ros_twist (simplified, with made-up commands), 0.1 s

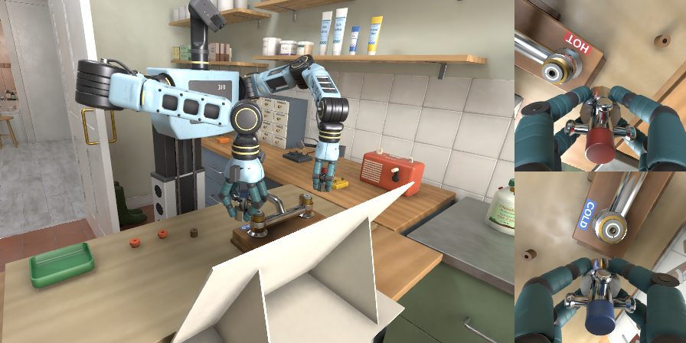R 508 -242 130, 0 1 -100, 97 24 0, 18, tips 19 -17 129, 19 18 130, -19 18 130, -19 -18 131. L 556 55 129, 0 0 -100, -36 93 0, 20, tips 19 18 130, 19 -18 130, -19 -17 130, -19 18 130. Base. Camera 914 -685 446, -60 72 -34, 76 65 5

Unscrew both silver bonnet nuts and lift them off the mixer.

right_twist: {linear: {x: -0.003, y: -0.148, z: -0.153}, angular: {x: 0.01, y: -0.05, z: -0.36}}
right_gripper: {position: 0.004}
right_thumb: {thumb_x: 0.000, thumb_y: 0.000, thumb_z: 0.000}
right_index: {index_x: 0.000, index_y: 0.000, index_z: 0.000}
right_middle: {middle_x: 0.010, middle_y: 0.002, middle_z: 0.000}
right_ring: {ring_x: 0.000, ring_y: 0.000, ring_z: 0.000}
left_twist: {linear: {x: 0.036, y: 0.167, z: -0.138}, angular: {x: 0.00, y: 0.00, z: 0.00}}
left_gripper: {position: 0.005}
left_thumb: {thumb_x: 0.000, thumb_y: 0.000, thumb_z: 0.000}
left_index: {index_x: 0.000, index_y: 0.000, index_z: 0.000}
left_middle: {middle_x: 0.000, middle_y: 0.000, middle_z: 0.000}
left_ring: {ring_x: 0.000, ring_y: 0.000, ring_z: 0.000}
cmd_vel: {linear: {x: 0.000, y: 0.000}, angular: {z: 0.00}}
